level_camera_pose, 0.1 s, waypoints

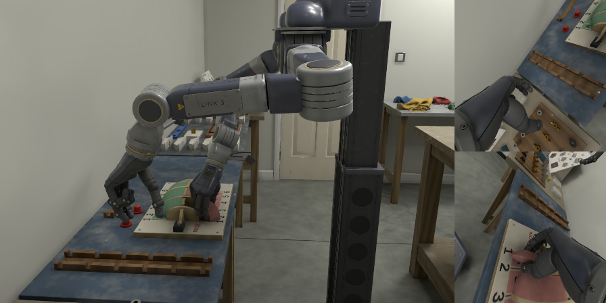R -67 524 1167, -12 98 14, -43 7 -90, 25, tips 15 24 125, 24 64 126, 6 64 126, -10 43 56, -22 42 51. L -176 352 779, 24 97 -11, 87 -26 -41, 66, tips 15 -6 124, 24 -87 126, 6 -88 125, -10 -40 66, -21 -39 60. Base. Camera 553, 0 27 96, 100 1 0
R483631542488598514457507410025t500500500i500500500m500500500r500500500l500500500 L456588445524597489587474459066t500500500i500500500m500500500r500500500l500500500 B500500500

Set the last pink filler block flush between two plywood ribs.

R484630542488598514457507410038t500494500i500509500m500508500r500499501l501500501 Lr500500499
